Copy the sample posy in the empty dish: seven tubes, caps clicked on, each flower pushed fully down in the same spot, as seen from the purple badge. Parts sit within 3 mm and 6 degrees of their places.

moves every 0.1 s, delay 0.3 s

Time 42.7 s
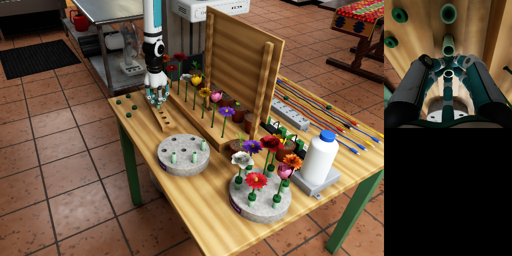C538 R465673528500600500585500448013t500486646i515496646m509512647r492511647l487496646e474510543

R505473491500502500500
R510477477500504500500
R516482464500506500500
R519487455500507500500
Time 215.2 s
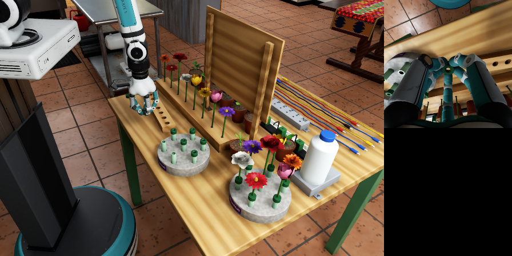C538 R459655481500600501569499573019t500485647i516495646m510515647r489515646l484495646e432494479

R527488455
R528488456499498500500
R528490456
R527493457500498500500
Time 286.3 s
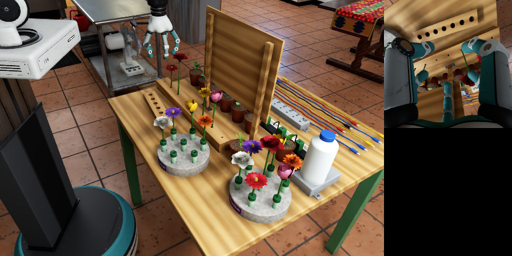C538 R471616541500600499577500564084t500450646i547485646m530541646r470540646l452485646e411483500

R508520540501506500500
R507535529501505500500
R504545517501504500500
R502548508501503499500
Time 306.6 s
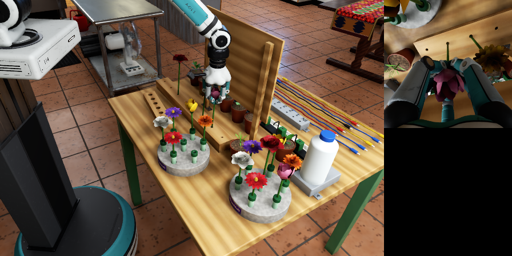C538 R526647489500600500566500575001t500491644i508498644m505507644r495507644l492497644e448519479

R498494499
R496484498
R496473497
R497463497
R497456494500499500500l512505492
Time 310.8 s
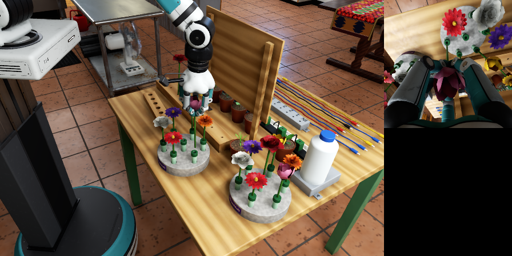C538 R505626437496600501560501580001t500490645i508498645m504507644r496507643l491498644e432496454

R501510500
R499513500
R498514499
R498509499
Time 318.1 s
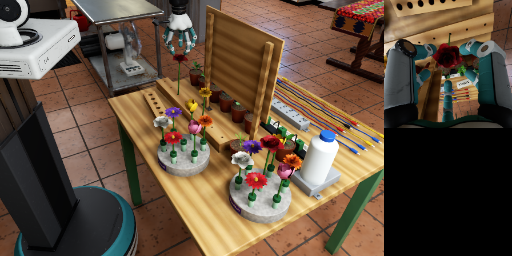C538 R490620552500600500563500578074t500455646i543486647m526536647r474536647l457486647e423495506

R499499498
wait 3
R499509500
R500520500
R499526500
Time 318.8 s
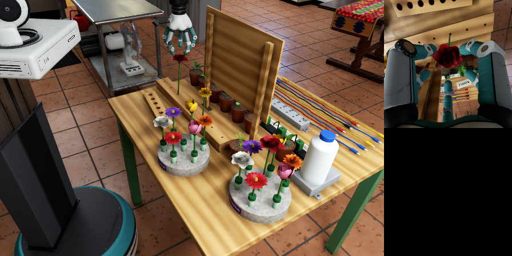C538 R491620551500600500562500578074t500455646i543486647m526536647r474536647l457486647e423495506

R499524500t500501500i498501500m499499500r501498500l502501500
R498518500t500504500i495502500m497496500r503496500l505502500
R497512499t500508500i492503500m495493500r505493500l508503500
R497509500t500510500i490503500m494491500r506491500l510503500
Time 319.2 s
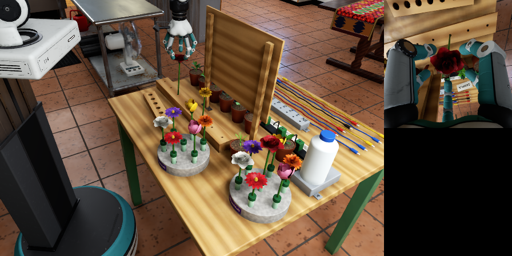C538 R491629552500600500562500578073t500455646i543486647m526536647r474536647l457486647e426501508

R496509500t500511500i489503500m493490500r507491500l511503500
R497509500t500511500i489504500m493490500r507490500l511503500
R497508500t500503500i498501499m499499499r501498499l502501499
R496508500t500507497i489504495m493491495r507490495l511504495
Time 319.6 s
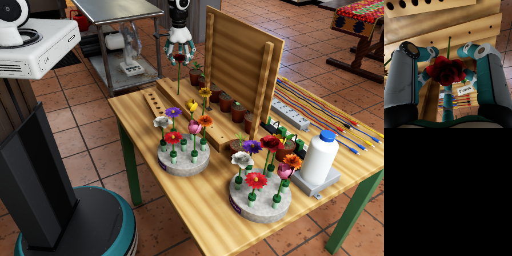C538 R490635552500600500563500578055t500464646i534489647m521529647r479529647l466489647e428503510

R496508500t500501500i498500500m499499500r501499500l501501500
Rt500503501i498501501m499498501r501498501l502501501
Ri500500502m500500502r500501502l500500502
Rt500501499i497501499m499498499r502498499l502500499
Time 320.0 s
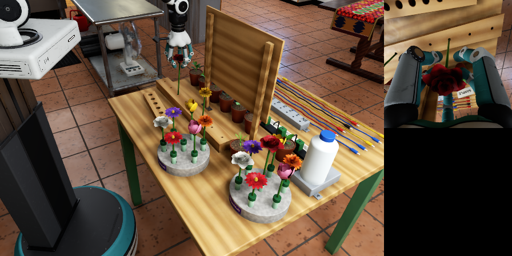C538 R489639552500600500562500578036t500473645i525492644m515521644r485520644l475492644e428505511

R499499499t500509496i486504494m492488494r509488494l514504494
Rt500501501i500500501m500500501r500500501l500500501
Rt500501502i500500502m500500502r500500502l500500502
Rt500500502i501500503m501501503r499501503l499500503
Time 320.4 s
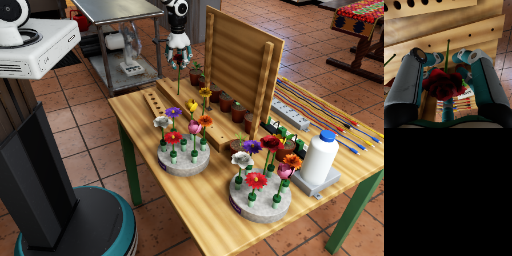C538 R489640553500600500562500578033t500474646i523493646m514519645r486519646l477492645e428505511

Rt500504500i497501501m498498501r502498501
Rt500505500i496501500m497497500r503496500l504501500
Rt500505500i495502500m497496500r503496500l505501500
Rt500505500i495502500m497496500r503496500l504501500
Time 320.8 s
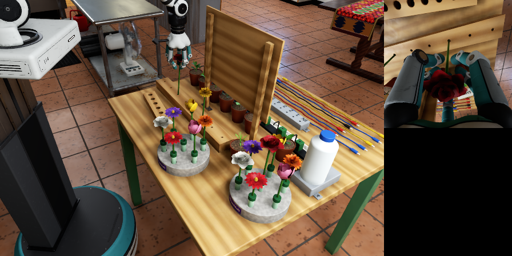C538 R489640553500600500562500578028t500477647i521493646m513517646r488517646l479493646e429505511

Rt500505500i495502500m497496500r503496500l505502500
Rt500505500i495502500m497496500r503495500l505502500
Rt500505500i495501500m500500499l500501500
Rt500506496i490503494m494491494r506491494l509503494
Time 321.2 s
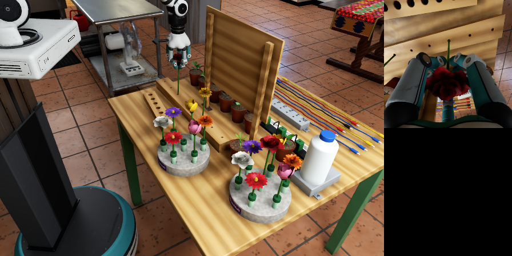C538 R489640553500600500562500578017t500483647i515495647m510514647r491513647l484494647e428505511

Rt500516489i477507483m486480484r514480483l523507484
Rt500520487i472509478m482475480r517477478l528509480
Rt500517490i476508482m485481484r516480481l522507485
Rt500514491i478507484m488484486r514482484l518507487
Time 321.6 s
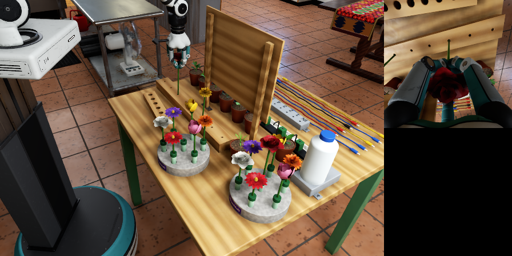C538 R489640553500600500562500578004t500490645i509496646m507509645r494507646l489496645e428505511

Rt500510494i484505489m491488490r510486489l513505492
Rt500509494i485505490m492489491r509488490l512504493
Rt500508495i486504491m492490492r509488491l511504494
R498494499i487504492m493490493r508489492l510503494
R495486500t500507496m493491494r508490493l509503495
R494475500m494491494
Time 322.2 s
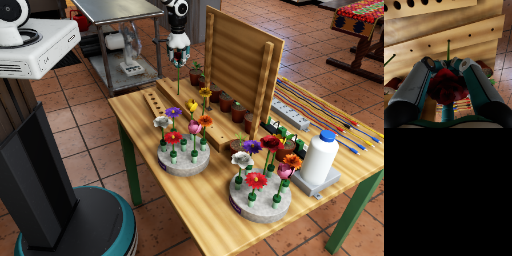C538 R489640553500600500562500578001t500491645i508497645m505506644r495506645l492497644e429505511

R496467498i487503492l508503495
R499462490499499500500t500507496i488503493m494492494r507491493
R500462475499498500500t500506496i489503493m494493495l507503496
R500465463500496500500
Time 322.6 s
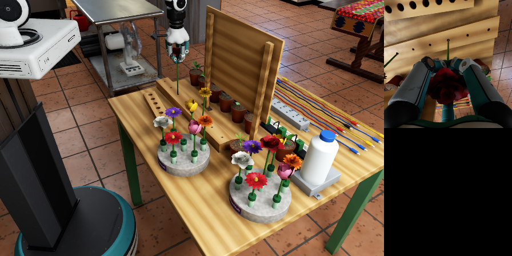C538 R488631553500600501562499578001t500491645i508497645m505506645r495506646l492497645e425499509

R500470455500496500500t500506497m495493495r506492494
R500474452500496501500t500507496i488503492m494492494r507491493l508503495
R500476451500495501500t500506497i489502493m494493495r506492494l507503496
R500477452499495500500t500507496i488503492m494492494r507491493l508503495
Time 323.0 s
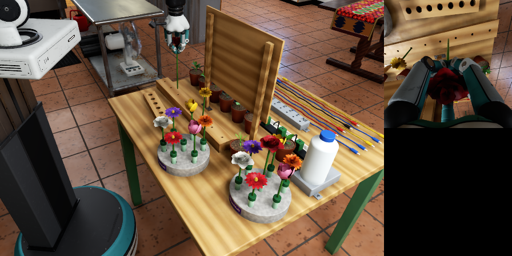C538 R488618542501600500559499581001t500491645i508497645m505506645r495506645l491497645e420491502

R500477452499496500500t500508495i486503491m493491493r508490492l510503494
R500477451500496500500t500509494i485504490m492490492r509489491l511504493
R500477450500495500500i485503490
R500477450499495500500
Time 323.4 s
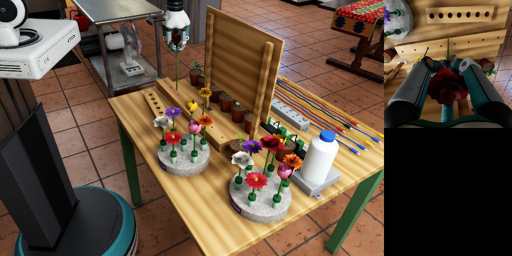C538 R488607519500600500553500585001t500491645i508497645m505506644r495506645l492497645e414481488

R501478451499496500500t500509495i486503491m493491493l510504494
R501480450499496500500t500510494i483504489m491489491r510487490l512504492
R501481449499495500500m491488491r510487489
R502483449500495500500i485503490m492490492r509489491l511504493
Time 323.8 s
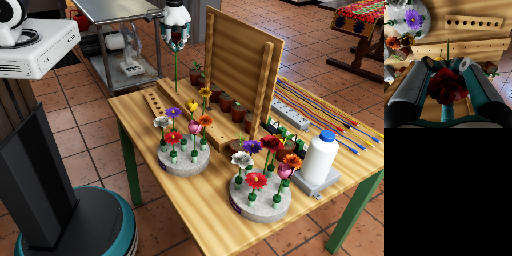C538 R489597498500600500547499588001t500491645i508497645m505506644r495506645l492497644e407476478

R503485449500496500500i483504489m491489491r510488490l512504493
R506492448499496500500t501508495i486503491m493491493r508490492l509504495
R509502449499495500500t501507496i488502493m494493495r506492494l507503496
R512514454499495500500t501508496i486502492m493492494r507491493l508503495
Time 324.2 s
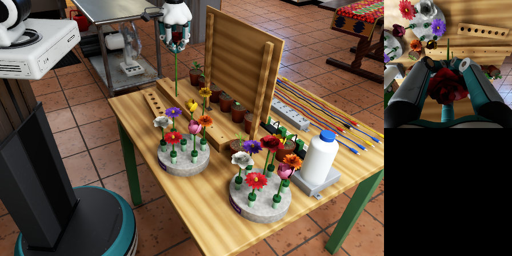C538 R490590476500600501541499591000t500491645i508497645m505506644r495506645l492497644e404473471

R512526462499496500500t501507496i487502492m494493494
R509529474t501509495i486502491m493491493r508490492l509503494
R504526487500499500500t501510494i484503489m492490492l510504493
R500516495500499499500t501510494r509489491
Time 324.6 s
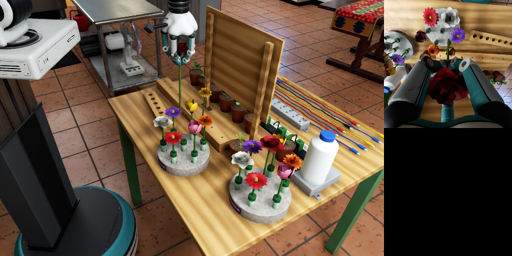C538 R495596457500600500535500594001t500491645i508497645m505506644r495506645l492497645e410477465

R499507499t501506496i489501493m495494496r506493495l505502497
Rt501506497
hold
R499499499t501507496i488501493l506502497
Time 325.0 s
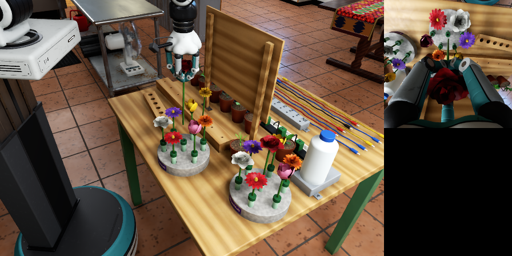C538 R496604454500600500533500594001t500491645i508497645m505506644r495506645l492497644e415480463

R499504498
R498514498
R496523497
R496528497t501506496i489501494r505493495
R497525498
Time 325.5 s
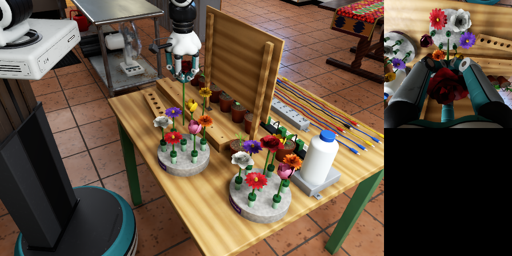C538 R496605454500600500533500594001t500490645i508496645m505506645r495506646l491496645e416481463

R498519499500500499500
R499512500t500506497i491504494m495493495r506493494
R500510500i491505494m494493495r507492494l507503496
R501510501i490504494
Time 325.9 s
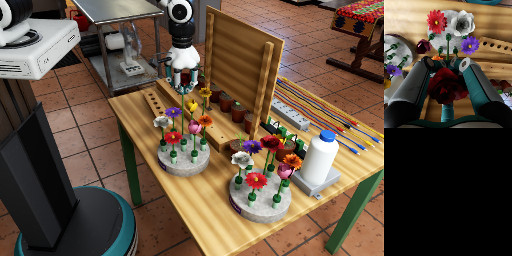C538 R496616453500600500533500594002t500490645i508496646m505506645r495506646l491496645e421484462

R501510501
R500511500
R499513499
R497512498i491503494r507493494l506503497
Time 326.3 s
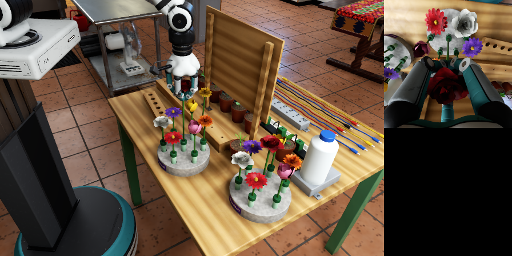C538 R496621453501600500533500594001t500490645i508497645m505506645r495506646l491496645e424487462

hold
hold
Rt500505497i492503495m494494495r506493495l505503497
hold
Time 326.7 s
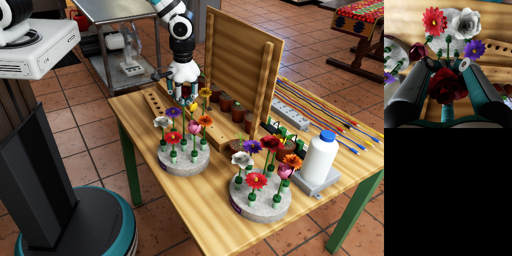C538 R496626453501600500533500594001t500490645i508496646m505506645r495506646l491496645e427489462

R500503500r506494495
R499512500
R499519499r506493494
R498523499
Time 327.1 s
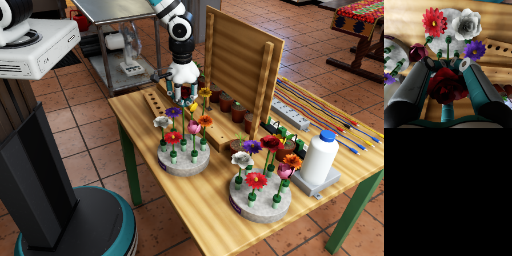C538 R496626453501600500533500594002t500490645i508497645m505506645r495506646l491497645e427489462

R499522499
R498519500i491503495m494493494r507493494l506503496
R499514500
Rl506504496
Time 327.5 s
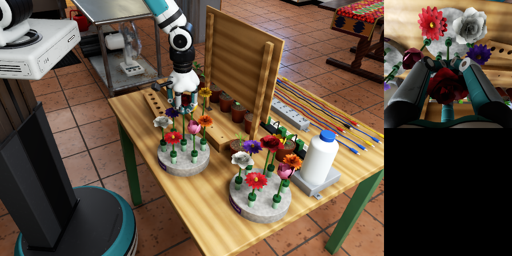C538 R496636453501600500533500594001t500490645i508497645m505506645r495506645l491497645e432494461

R499501499t500506497m493493494r507492494
Ri490503494
hold
Rt500503498i495502497m496496497r504496497l504502498
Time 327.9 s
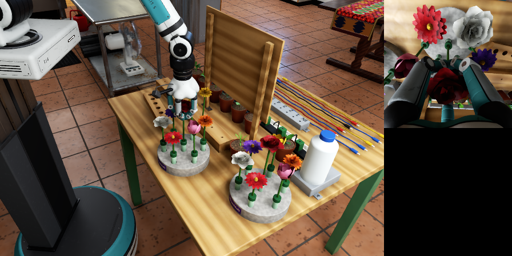C538 R496640453501600500533500594001t500491645i508497646m505507644r495506645l491497644e434496461

Rt500500499i499500500m500499500r501499500l501500500
Rt500499500i501500500m501500500r500501500l499500500
Rt500499500m500501500
Rt500499500i501500499m500501499r499501499l499500499
Ri501499500m501501500l499500500
Rt500495500i505498500m503504500r497504500l495498500
Rt500491500i509497500m506508501r494508500l491497501
Rt500488501i512496501m507511502r493511501l488496502
Rt500488501i513496501m508512502r492512501l486496502
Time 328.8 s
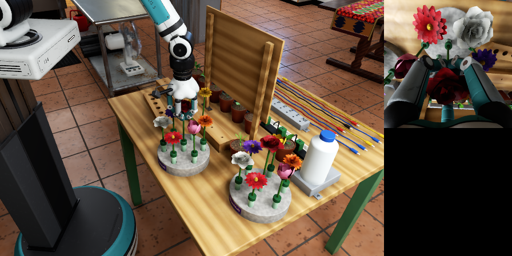C538 R496640453501600500533500594006t500488645i511496646m507508645r493508645l489497645e434496461

Rt500488501i513496501m508511501r492511501l487496501
Rt500490500i510497500m506509500r494509500l490496500
Rt500494500i507498500r496506500l494498500
hold
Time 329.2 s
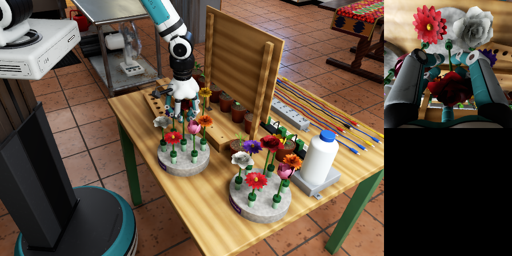C538 R496640453501600500533500594037t500473646i525491646m516521646r484521646l474492646e434496461

hold
hold
R499498499t500496500i504499500m502503500r498503500l497499500
R499496499t500493500i507498500m504506500r496506500l493498500
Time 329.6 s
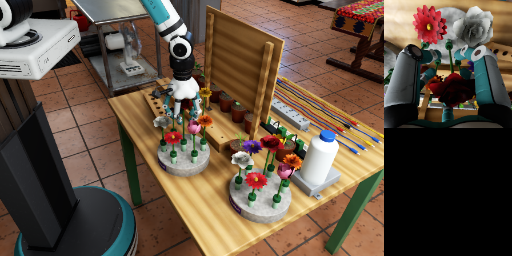C538 R496640453501600500533500594050t500467646i531489646m519527646r481527646l468490646e434496461

R499494500t500490500i509497500m506508500r494508500l490497500
R498494500t500489500i510497500m507509500r493509500l489496500
R498494500t500491500i509497500m506508500r494508500l491497500
R499494499500500501500l494498500
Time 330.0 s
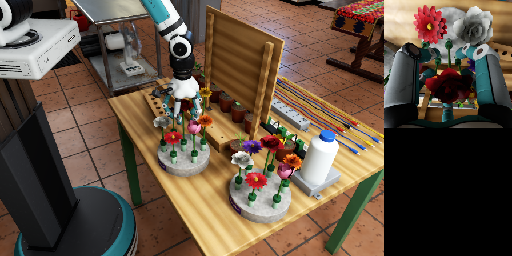C538 R496639453501600500533500594063t500460646i537488646m523532646r477532646l463488646e433495461

R499494499
R499494499
R499493499i501500500
R499493499
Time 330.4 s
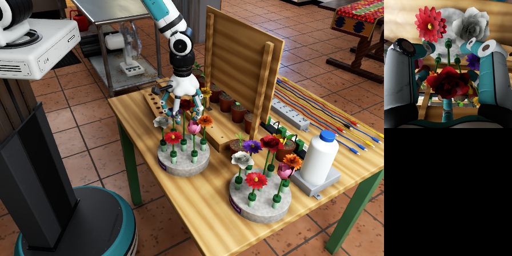C538 R496637453500600500533500594081t500451646i546485647m528539646r471539646l454485646e432494461

R499494499
R499494500
R499491500
R498486499
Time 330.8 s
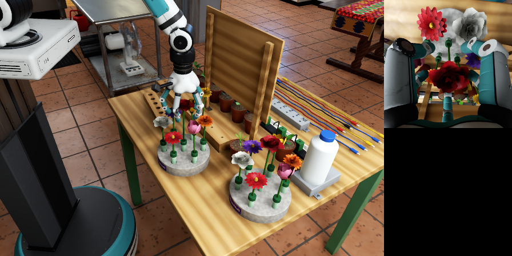C538 R496634453500600500533500594082t500451646i546485647m529540646r471540646l454485646e431493461

R498479499
R499473499
R499467499t500497500i503499500m502503500r498503500l497499500
R498462499t500496500i504499500m503503500l496499500
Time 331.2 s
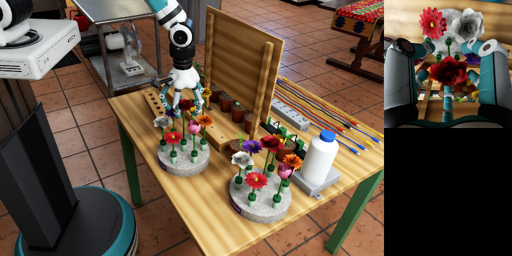C538 R496629453500600500533500594082t500451646i546485647m529540646r471540646l454485646e428490461

R495457497
R490453493l498499500
R486451490
R484452489
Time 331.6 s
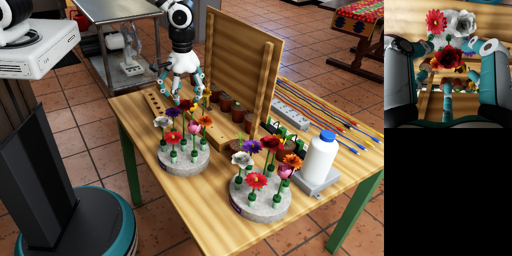C538 R496616453500600500533500594087t500448646i549484646m530542646r470542646l451484646e422485462

R485459490
R488469492
R492481495
R496492497
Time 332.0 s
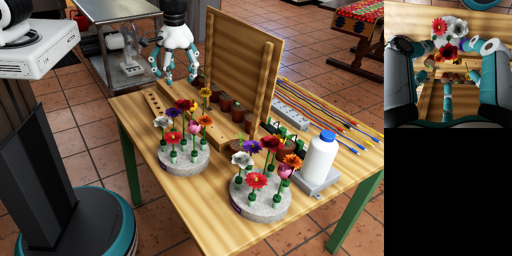C538 R489594449501600500533500594089t500447646i550484646m531542646r469542646l450484646e405474463

hold
hold
hold
hold
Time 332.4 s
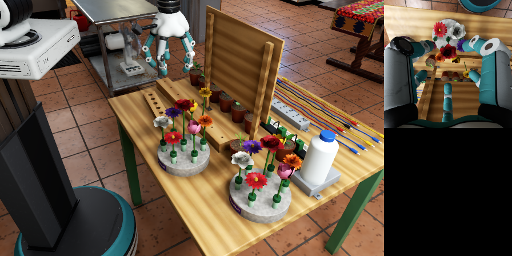C538 R487589448500600500533500594089t500447646i550484646m531542646r469542646l450484646e402473463

hold
hold
hold
R499499499
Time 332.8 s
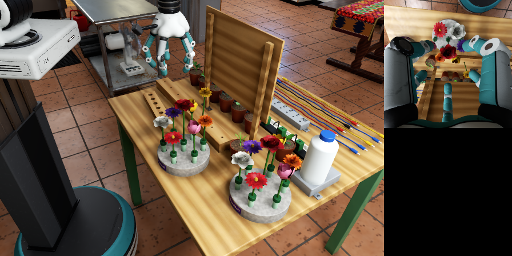C538 R487589448500600500533500594089t500447646i550484646m531542646r469542646l450484646e402473463

hold
hold
hold
hold
